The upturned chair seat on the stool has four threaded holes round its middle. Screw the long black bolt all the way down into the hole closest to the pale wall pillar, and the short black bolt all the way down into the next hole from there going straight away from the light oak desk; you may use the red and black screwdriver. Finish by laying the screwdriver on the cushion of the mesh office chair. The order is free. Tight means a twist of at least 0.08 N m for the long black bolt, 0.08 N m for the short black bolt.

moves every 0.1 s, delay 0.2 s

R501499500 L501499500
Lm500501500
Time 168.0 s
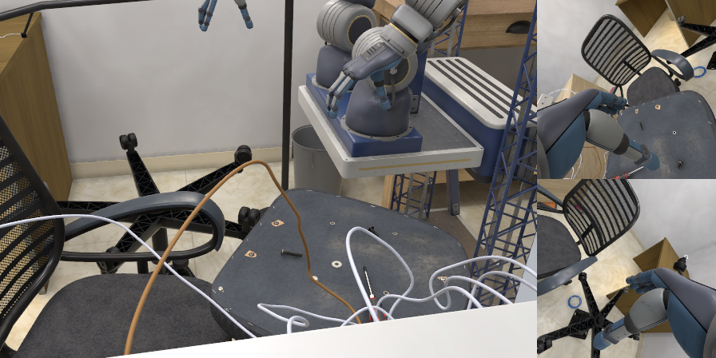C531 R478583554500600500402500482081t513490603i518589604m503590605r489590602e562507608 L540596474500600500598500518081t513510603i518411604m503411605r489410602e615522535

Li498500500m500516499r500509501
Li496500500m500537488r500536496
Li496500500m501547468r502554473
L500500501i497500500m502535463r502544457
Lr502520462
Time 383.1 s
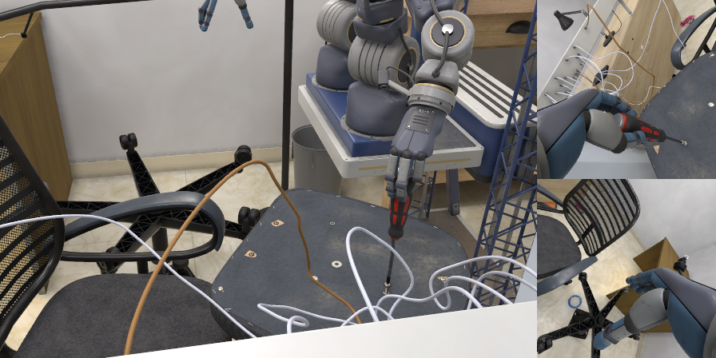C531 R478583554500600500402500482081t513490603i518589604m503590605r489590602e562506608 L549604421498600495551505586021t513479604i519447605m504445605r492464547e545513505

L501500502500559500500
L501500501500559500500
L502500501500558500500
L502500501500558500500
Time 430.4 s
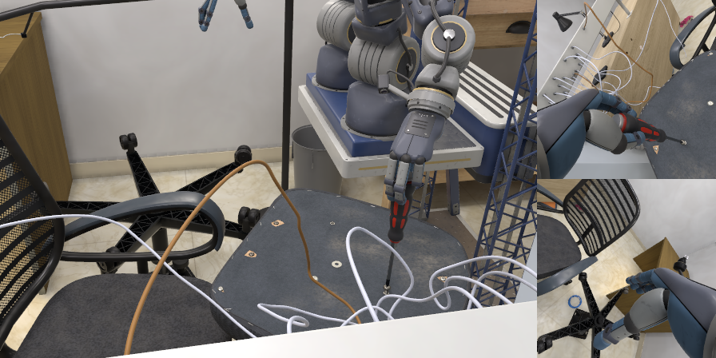C531 R478583554500600500402500482081t513490603i518589604m503590605r489590602e562506608 L549606421498600495558505581021t512480604i519448605m505445605r492464547e542514504

L501500502500558500500
L501500502500558500500
L502500501500559500500
L502500501501559500500
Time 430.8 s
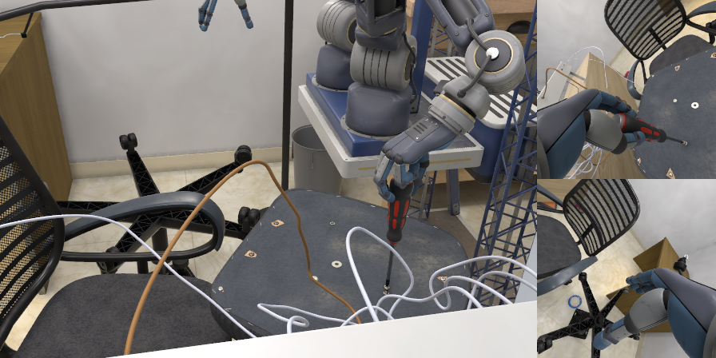C531 R478583554500600500402500482081t513490603i518589604m503590605r489590602e562506608 L548606421496600498599504510021t512480604i519448605m505445605r492464547e545523486

L502500501501558500500
L501500501500557501500
L501500501500553501500
L501500500500534500500
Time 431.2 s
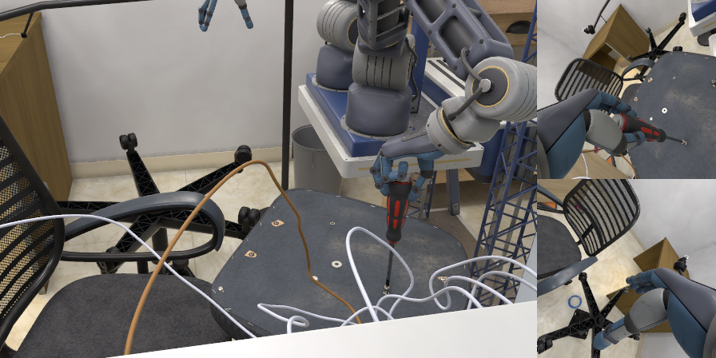C531 R478583554500600500402500482081t513490603i518589604m503590605r489590602e562506608 L549606422496600502571504430021t512480604i519448605m505445605r492464547e545534473

Lt502479494
hold
hold
L500499501500500500500
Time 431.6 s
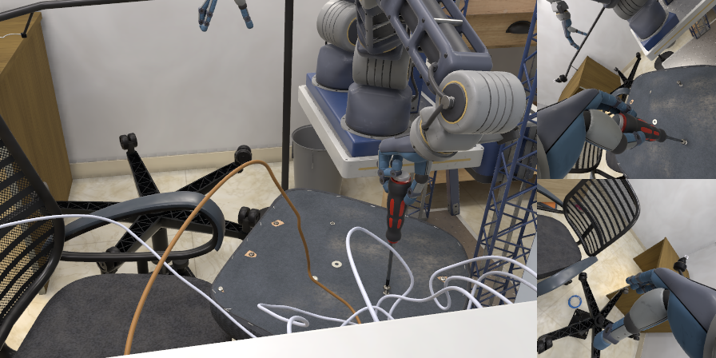C531 R478583554500600500402500482081t513490603i518589604m503590605r489590602e562506608 L549606422497600503547505412021t513480604i519448605m505445605r492464547e544537471

L500498501500496500500
L500498501500476500500
L501498501500454500500
L501498500500444500500
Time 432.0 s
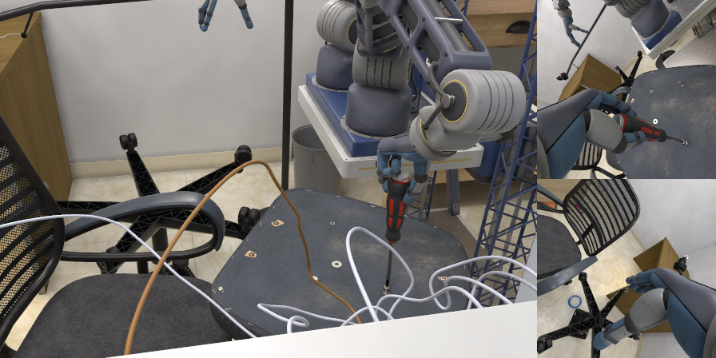C531 R478583554500600500402500482081t513490603i518589604m503590605r489590602e562506608 L549606422497600503559504420021t513480604i519448605m505445605r492464547e544536472

L500498500500442501500
L500498500499442501500
L500498500500442500500
L500498500500442500500
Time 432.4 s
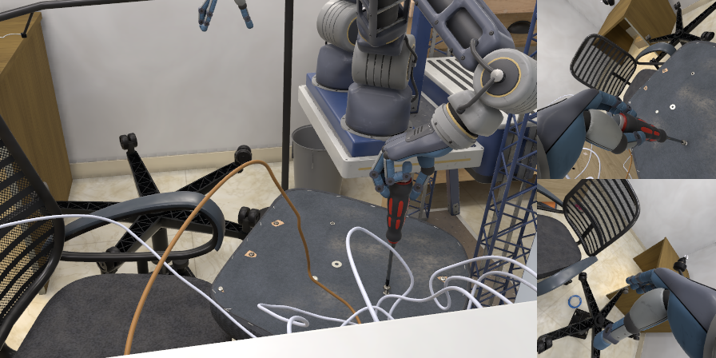C531 R478583554500600500402500482081t513490603i518589604m503590605r489590602e562506608 L549606421495600499600505493021t513480604i519448605m505445605r492464547e545526482

L501499500500443500500
L501499500500443500500
L501499500500446500500
L502500500499466500500
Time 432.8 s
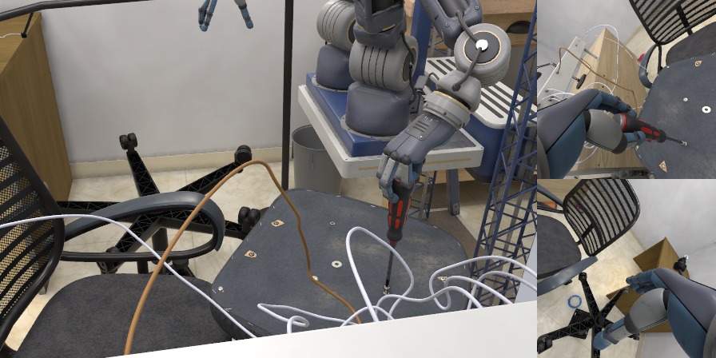C531 R478583554500600500402500482081t513490603i518589604m503590605r489590602e562506608 L549606421497600496570505571021t513480604i519448605m505445605r492464547e542516500

L502500500499492499500
L501500499500523499500
L500500500500547500500
L501500501500557500500
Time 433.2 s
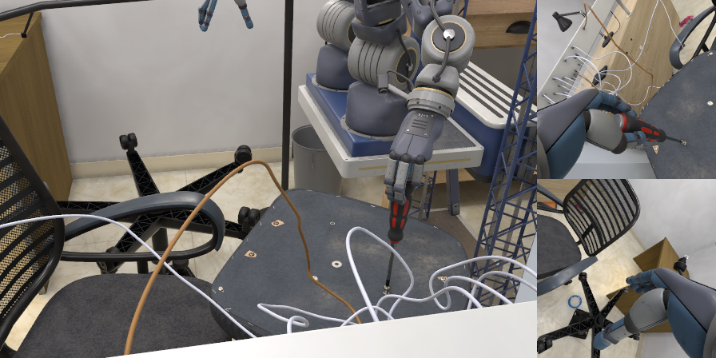C531 R478583554500600500402500482081t513490603i518589604m503590605r489590602e562506608 L549606421498600495558505582021t513480604i519448605m505445605r492464547e542514504

L501500502500559500500
L501500502500559500500
L502500501500558501500
L502500501501558501500t500478494m500515494
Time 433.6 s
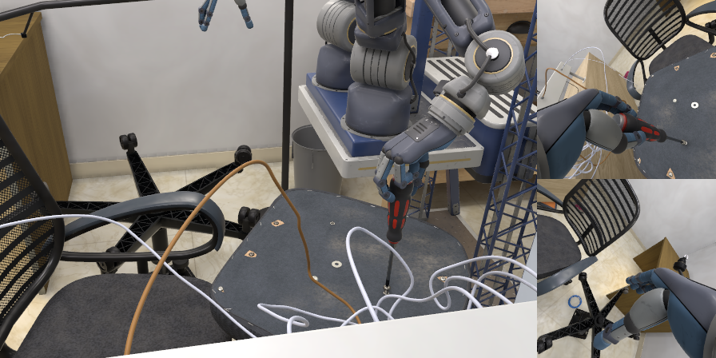C531 R478583554500600500402500482081t513490603i518589604m503590605r489590602e562506608 L548606421496600498599504509021t513480604i519448605m505445605r492464547e545523486

L502500501501558500500
L501500501500558500500
L501500501500554500500
L501499500500533500500
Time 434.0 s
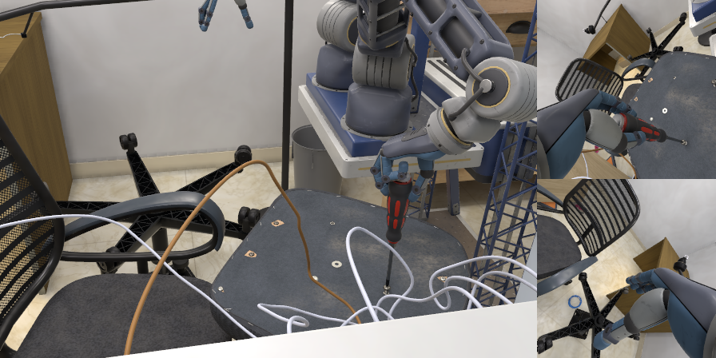C531 R478583554500600500402500482081t513490603i518589604m503590605r489590602e562506608 L549606422496600502571504430021t513480604i520448605m506445605r492464547e545535473

L500498500500508500500
L500498501500478500500
L500498501500454500500
L500499500500443500500
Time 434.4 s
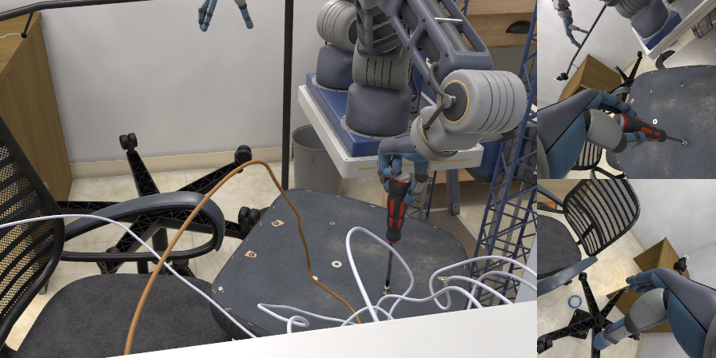C531 R478583554500600500402500482081t513490603i518589604m503590605r489590602e562506608 L549606422497600503559504419021t512480605i520448605m506445605r492464547e544536472

L500498500500442501500
L500498500499442501500
L500499500500442500500
L500499500500442500500e498473541
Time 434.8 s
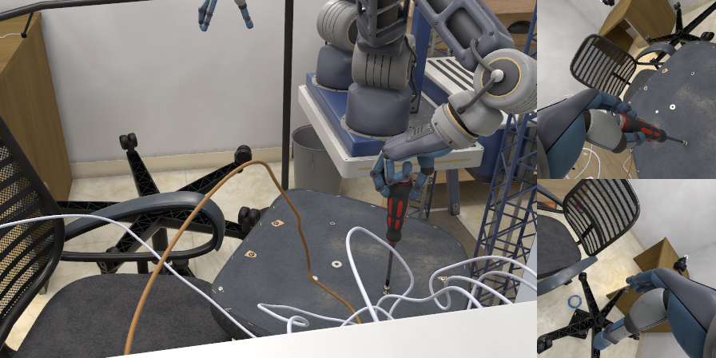C531 R478583554500600500402500482081t513490603i518589604m503590605r489590602e562506608 L549606421495600499600505493021t512480604i520448605m506445605r492464547e545526482

L501498500500442500500
L501498500500443500500
L501499500500447500500
L501500500499466500500
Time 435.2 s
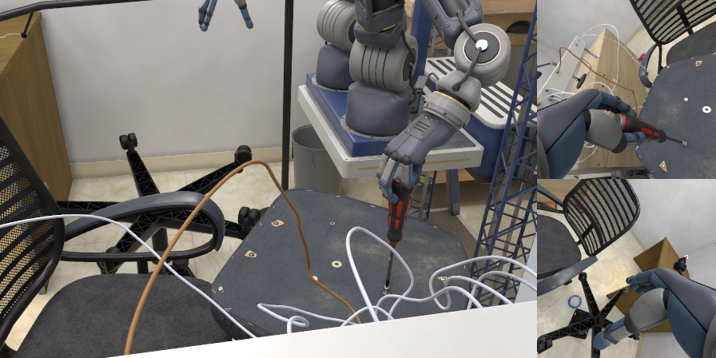C531 R478583554500600500402500482081t513490603i518589604m503590605r489590602e562506608 L549606421497600496570505572021t512480604i520448605m506445605r492464547e543515500

L501501500499492499500t503478493i499505499m498516493
L501501500500523499500
L500500500500547500500
L501501501500557500500
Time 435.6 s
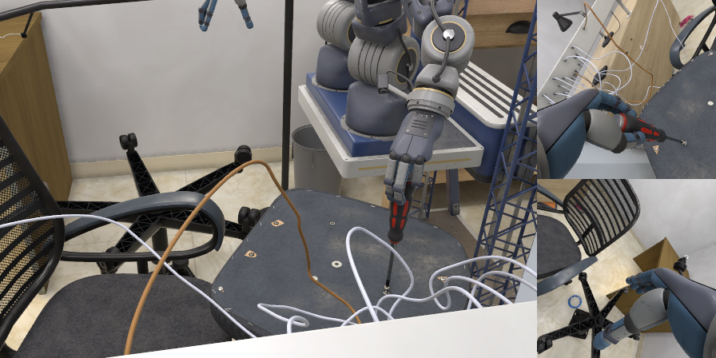C531 R478583554500600500402500482081t513490603i518589604m503590605r489590602e562506608 L549606421498600495557505582021t513480604i519447605m504445605r492464547e542514504

L501501501500559500500
L502500502500559500500t499479493i499506498m501515493
L502501502500560500500
L502501501501560500500
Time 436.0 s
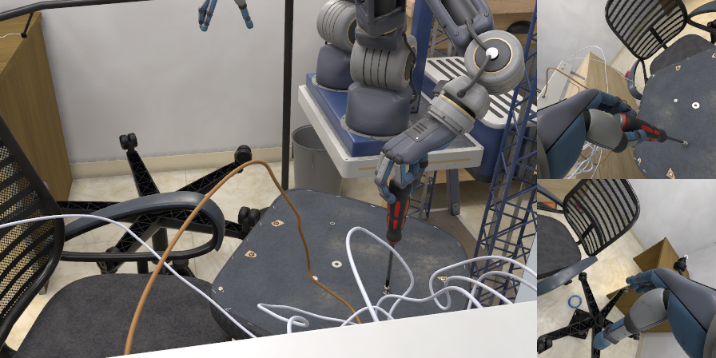C531 R478583554500600500402500482081t513490603i518589604m503590605r489590602e562506608 L548606421496600498599504511020t515479604i519447605m503446605r492464547e545523486

L502500501501559500500t497479493
L502501501501559500500
L502501501500555500500
L502500500500534501500
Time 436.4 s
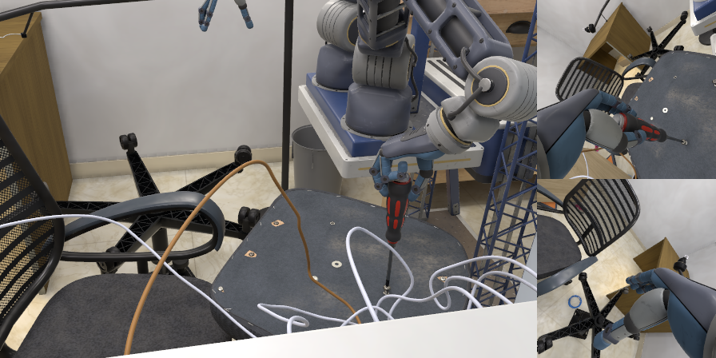C531 R478583554500600500402500482081t513490603i518589604m503590605r489590602e562506608 L549606422496600502571504430021t513480604i519447605m504445605r492464547e545534473

L501500500501512500500
hold
L500500501500501500500
hold
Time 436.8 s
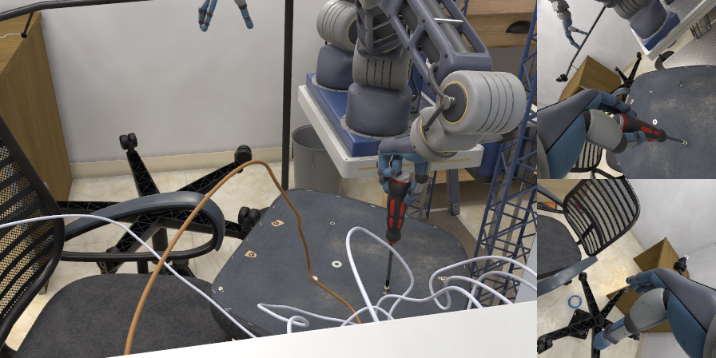C531 R478583554500600500402500482081t513490603i518589604m503590605r489590602e562506608 L549606422497600504547505412021t513480604i519447605m504445605r492464547e544537470

hold
L501499500
L501498500500496500500
L501498501500476500500
L500498501499454500500
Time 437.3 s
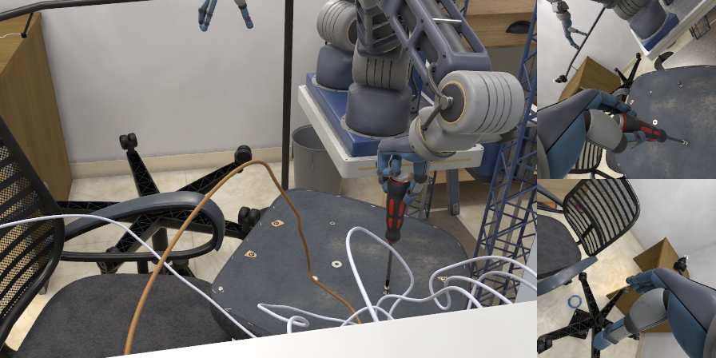C531 R478583554500600500402500482081t513490603i518589604m503590605r489590602e562506608 L549606422497600504547505412021t513480604i519447605m504445605r492464547e544537471

L500498500500443500500
L500498500500442500500
L500499500500442500500
L500498500499442501500
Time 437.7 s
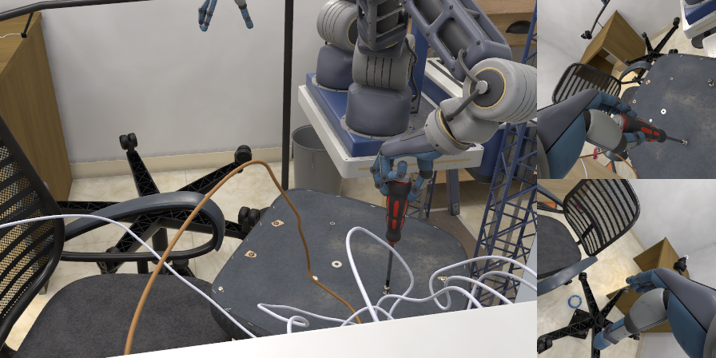C531 R478583554500600500402500482081t513490603i518589604m503590605r489590602e562506608 L549606421496600501592504461021t512480604i519447605m504445605r492464547e545529479

L501498500499443500500
L501498500500443500500
L501499500500442500500
L502499500500446500500
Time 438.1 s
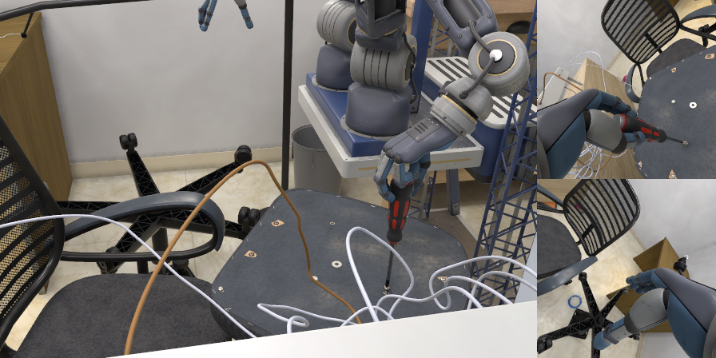C531 R478583554500600500402500482081t513490603i518589604m503590605r489590602e562506608 L549606421496600497589505545021t512480604i519447605m504445605r492464547e543518496

L502500500500467500500
L501501500500492500500
L500500500500522499500
L500500500499547499500
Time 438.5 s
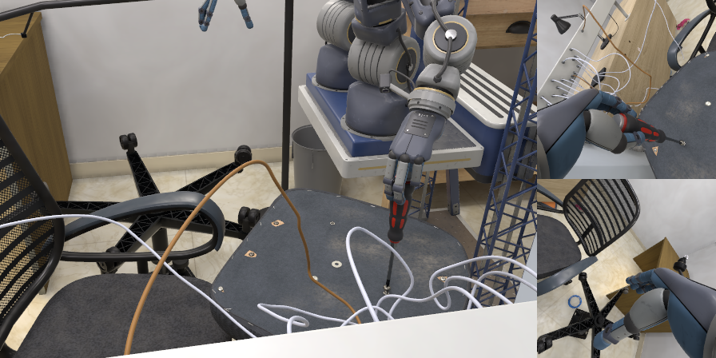C531 R478583554500600500402500482081t513490603i518589604m503590605r489590602e562506608 L549606421498600495546505589021t511480604i519448605m504445605r492464547e541513506

L501501501499557500500
L502500501500559500500
L501500502501559500500
L502500502501559500500
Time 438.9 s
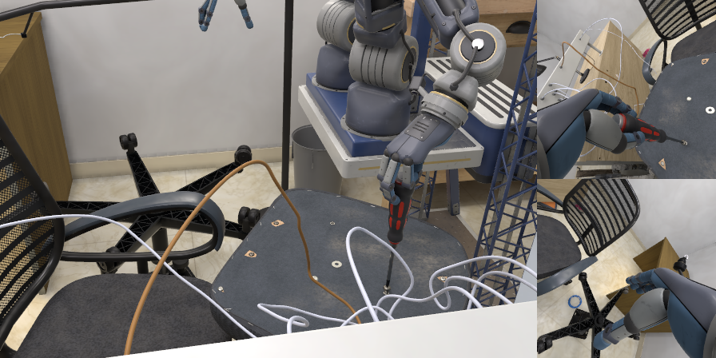C531 R478583554500600500402500482081t513490603i518589604m503590605r489590602e562506608 L549606421496600496591505542021t512480604i519448605m504445605r492464547e544521490

L502500501500559500500
L502500501500558500500
L501500501501558500500
L501500500501554500500
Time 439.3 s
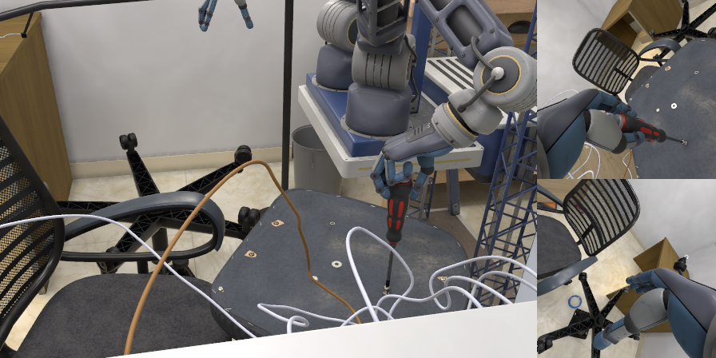C531 R478583554500600500402500482081t513490603i518589604m503590605r489590602e562506608 L549606422496600500590504456021t512480604i519448605m504445605r492464547e545532475

L501499500500533500500
L501498500500508500500
L500498501500478500500
L500498501499454500500
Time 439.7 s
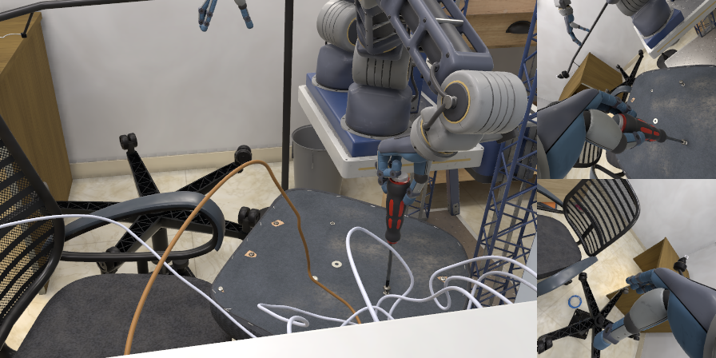C531 R478583554500600500402500482081t513490603i518589604m503590605r489590602e562506608 L549606422497600504548505412021t512480604i519448605m504445605r492464547e543537471

L500498500499443501500
L500498500500441501500
L500499500500442500500
L500498500500442500500
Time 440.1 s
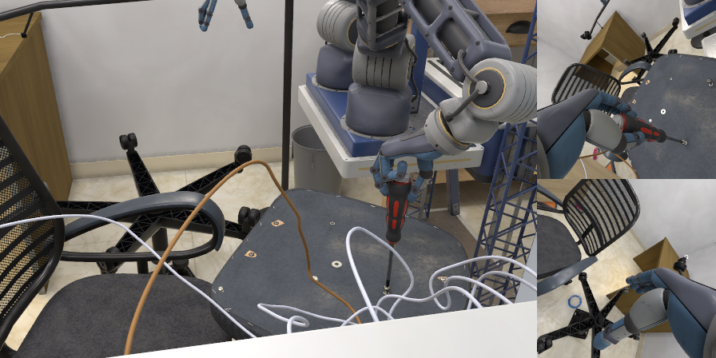C531 R478583554500600500402500482081t513490603i518589604m503590605r489590602e562506608 L549606421495600501592505461021t511480604i519448605m504445605r492464547e545529479

L501498500500442500500
L501499500500443500500
L501499500499443500500
L501499500499446500500
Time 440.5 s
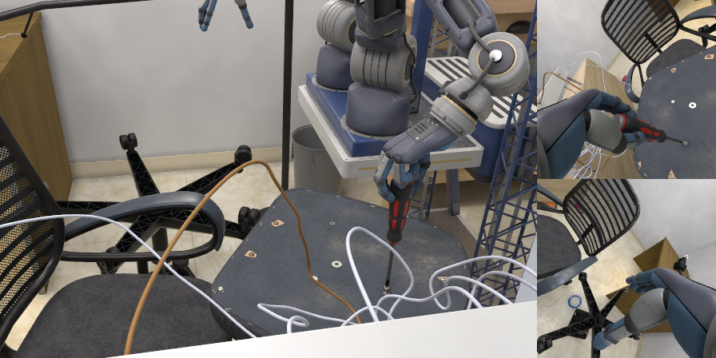C531 R478583554500600500402500482081t513490603i518589604m503590605r489590602e562506608 L549606421496600497589505546021t511480604i519448605m504445605r492464547e543518495

L502499500500466500500
L501500500500492499500
L501501500500523499500
L500500500500547499500
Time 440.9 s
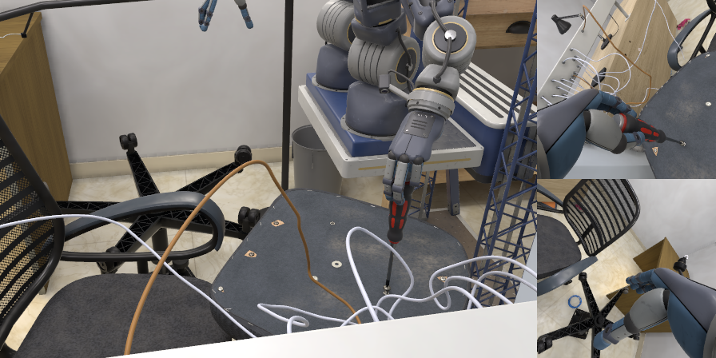C531 R478583554500600500402500482081t513490603i518589604m503590605r489590602e562506608 L549606421498600495545505589021t511480604i519448605m504445605r492464547e541514506

L501500501500557500500
L501500501500559500500
L502500501500559500500
L502500502501559500500
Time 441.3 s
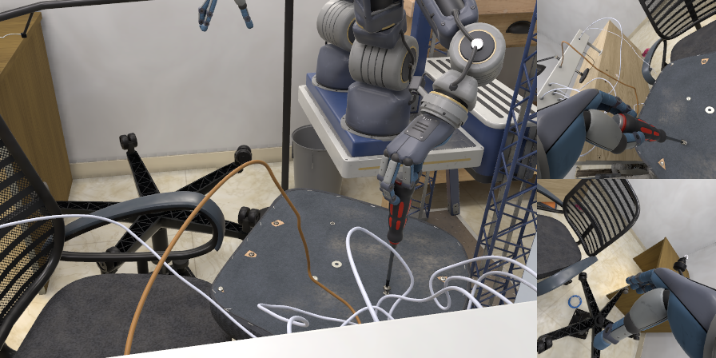C531 R478583554500600500402500482081t513490603i518589604m503590605r489590602e562506608 L549606421497600497591504542021t511480604i519448605m504445605r492464547e544521490

L502500502501558500500
L502500501500558501500
L502500500500558501500t501479494m500516492
L501500500500554500500
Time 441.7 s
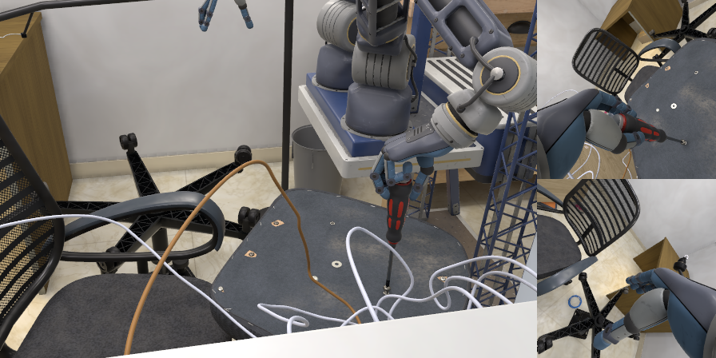C531 R478583554500600500402500482081t513490603i518589604m503590605r489590602e562506608 L549606422496600501590504456021t511480604i519448605m504445605r492464547e545532475

L500500500500533500500
L500500501500512500500
hold
hold
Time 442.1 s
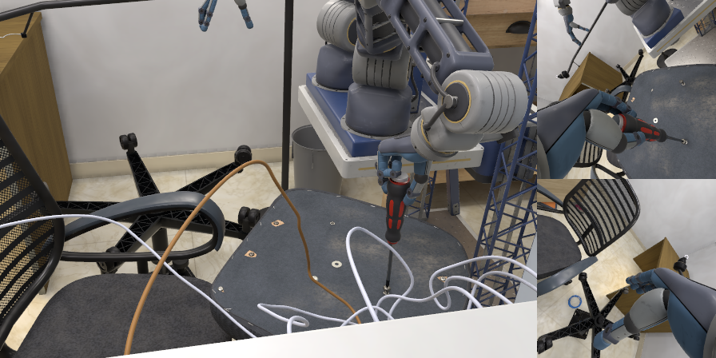C531 R478583554500600500402500482081t513490603i518589604m503590605r489590602e562506608 L549606422497600503547505412021t512480604i519448605m504445605r492464547e543538471

L501499500
L501498500500495500500
L501498500500475500500
L500498501500454500500
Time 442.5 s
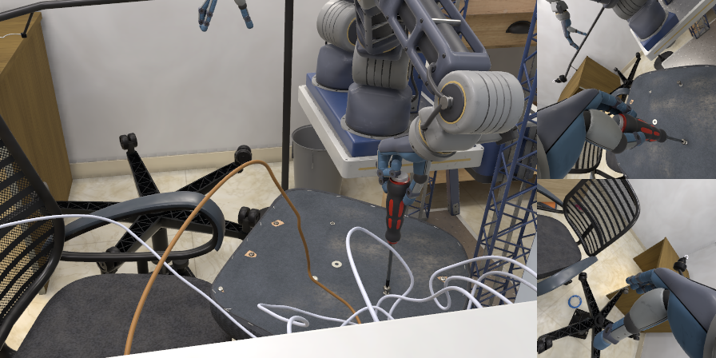C531 R478583554500600500402500482081t513490603i518589604m503590605r489590602e562506608 L549606422497600503549504413021t512480604i519448605m504445605r492464547e543537471

L500498501500444500500
L500498500500442500500
L500498500500442501500
L500498500499443501500
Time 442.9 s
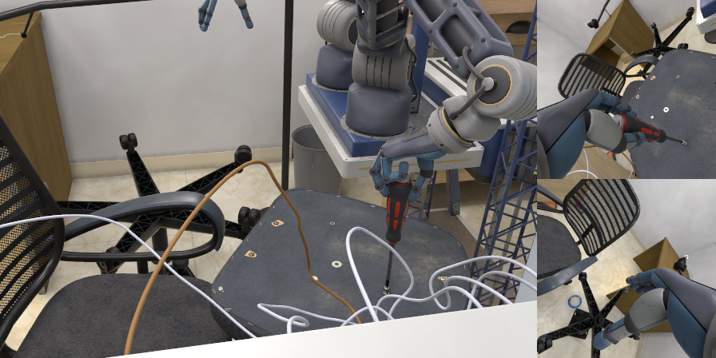C531 R478583554500600500402500482081t513490603i518589604m503590605r489590602e562506608 L549606421496600500596504472021t512480604i519448605m504445605r492464547e545529479

L500498500499443500500e498472541
L500499500500443500500
L501499500500442500500
L502499500500446500500
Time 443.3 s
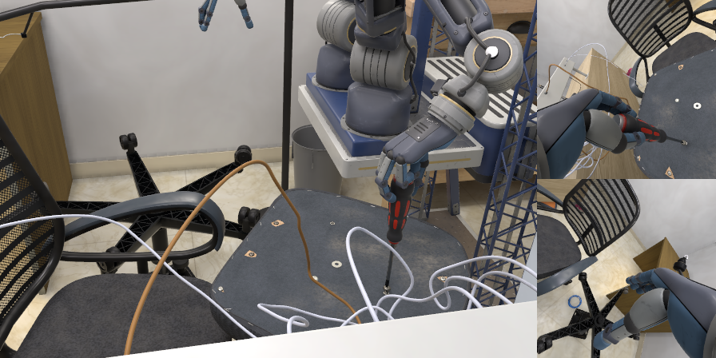C531 R478583554500600500402500482081t513490603i518589604m503590605r489590602e562506608 L548606421496600496584505555021t512480604i519448605m504445605r492464547e543518495

L502500500500467500500
L501501500499492499500
L500500500499522499500
L500500500500547499500
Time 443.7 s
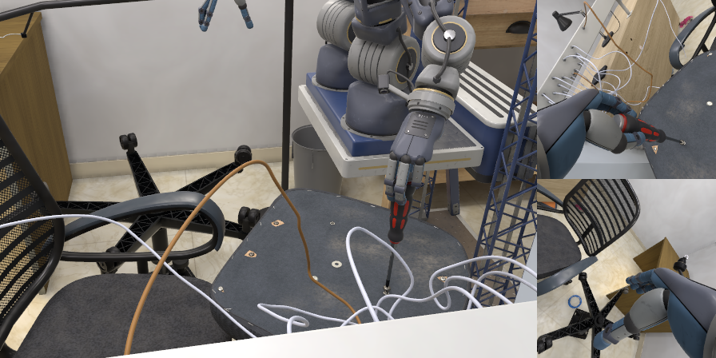C531 R478583554500600500402500482081t513490603i518589604m503590605r489590602e562506608 L549606421498600495547505588021t512480604i519448605m504446605r492464547e542513506

L501500500500557500500
L501500501500559500500
L502500502501559500500
L502500502501559500500
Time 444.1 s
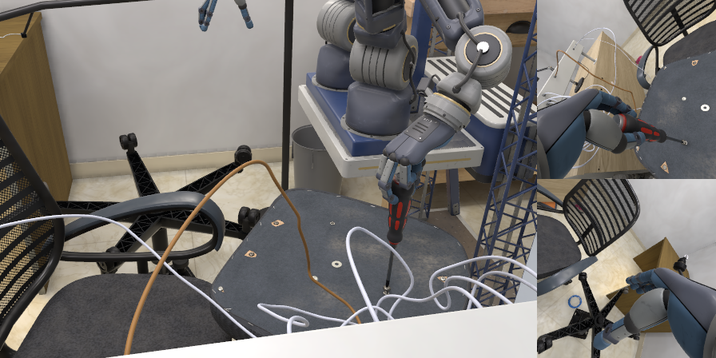C531 R478583554500600500402500482081t513490603i518589604m503590605r489590602e562506608 L548606421497600497595504531021t512480604i519448605m504446605r492464547e544521490

L502500501500558501500
L502500501500558501500t502478493i500504499
L502500501501558500500
L501500501501554500500
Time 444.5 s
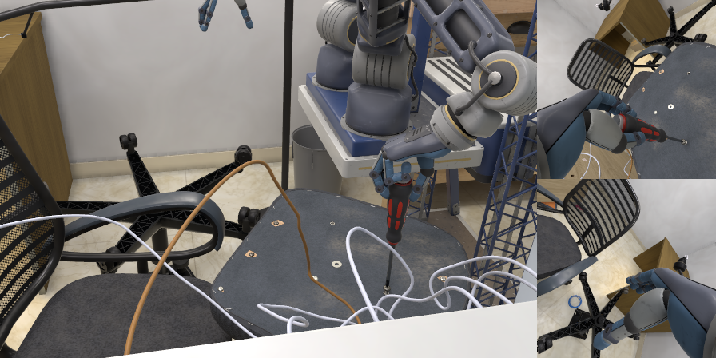C531 R478583554500600500402500482081t513490603i518589604m503590605r489590602e562506608 L549606422496600501584504446021t512480604i519448605m504446605r492464547e546532475

L500499500500533500500
L500498500500508500500
L500498501500478500500
L500498501499454500500
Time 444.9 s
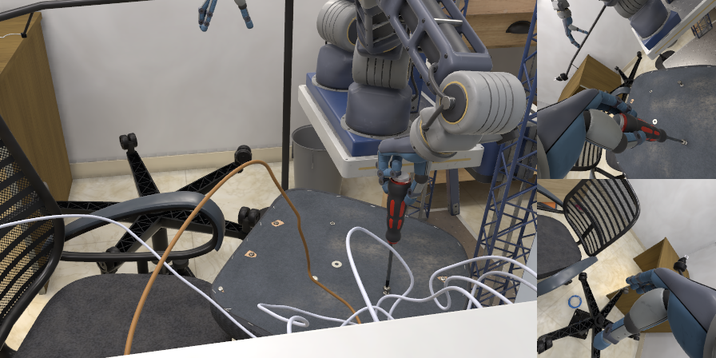C531 R478583554500600500402500482081t513490603i518589604m503590605r489590602e562506608 L549606422497600504549505413021t513480604i520448605m504446605r492464547e544537471

L500498500499443500500
L500498500500441501500
L500499500500442501500t499479493i499505498
L500498500500442500500
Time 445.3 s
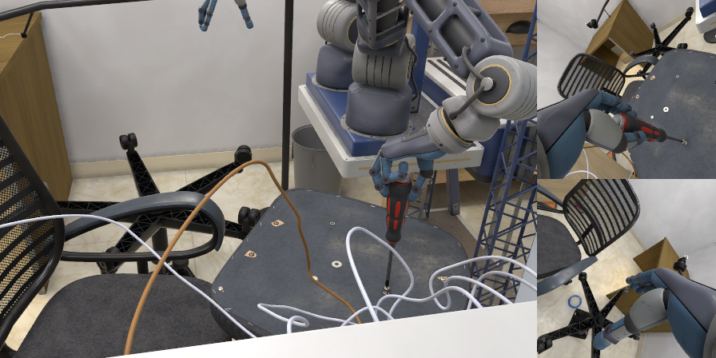C531 R478583554500600500402500482081t513490603i518589604m503590605r489590602e562506608 L549606421495600500596504471021t513480604i520448605m504446605r492464547e545529479

L501498500500442500500
L501498500499443500500
L501499500499443500500
L501499500500446500500
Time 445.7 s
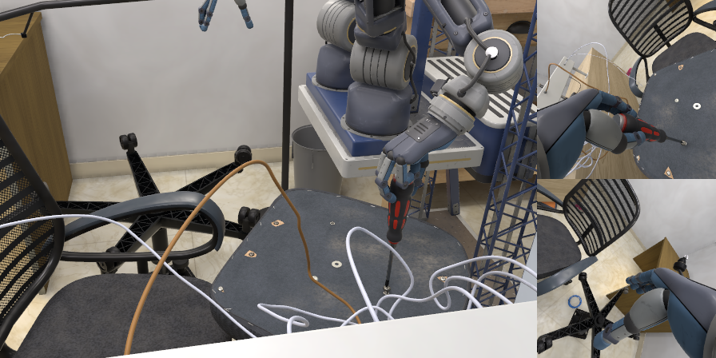C531 R478583554500600500402500482081t513490603i518589604m503590605r489590602e562506608 L549606421497600496583505555021t512480604i520448604m504446605r492464547e543518495

L502500500500466500500
L501501500500492500500
L501500500500523499500
L500500500499547499500
